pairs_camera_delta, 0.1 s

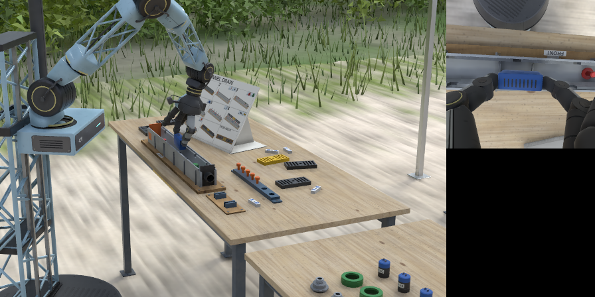R -167 -47 2896, -28 93 25, -39 -35 85, 65, tips 0 -46 176, 30 122 159, 0 42 178, -30 123 158. Base. Camera 925, 0 -96 -30

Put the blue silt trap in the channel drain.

position x=+9 y=-25 z=-10 rotation rx=+1.2 ry=+6.6 rz=-2.2 grip=-15 thumb thumb_x=+0 thumb_y=+10 thumb_z=-1 index index_x=+0 index_y=+0 index_z=+0 middle middle_x=+0 middle_y=-16 middle_z=-3 ring ring_x=+0 ring_y=+1 ring_z=+0 | base forward=+0 left=+0 turn_left=+0.0
